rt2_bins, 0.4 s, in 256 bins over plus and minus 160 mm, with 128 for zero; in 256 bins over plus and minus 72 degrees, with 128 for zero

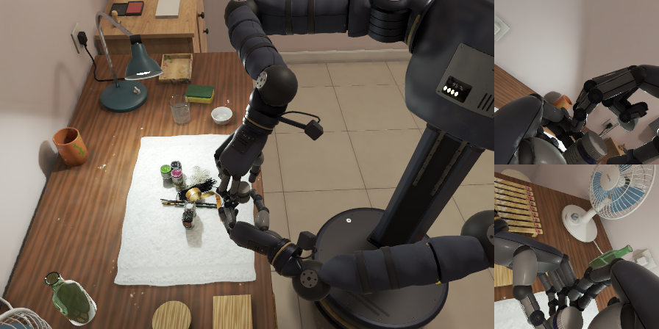R 523 -252 1034, -4 -6 -100, 100 1 -4, 43, tips 15 18 124, 24 76 126, 6 75 125, -10 41 66, -22 39 60. L 524 -250 1005, -65 -76 -1, -76 65 -3, 27, tips 15 -26 125, 21 -67 126, 4 -68 125, -12 -60 122, -27 -63 109. Camera 868 73 1653, -48 -44 -76, -67 74 0

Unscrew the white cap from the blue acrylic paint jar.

0 128 128 128 128 128 128 182 128 133 128 128 122 128 128 122 128 128 128 128 128 128 128 128 128 128 128 128 128 225 128 128 128 128 128 128 128 128 128 128 128 128 128 128 128
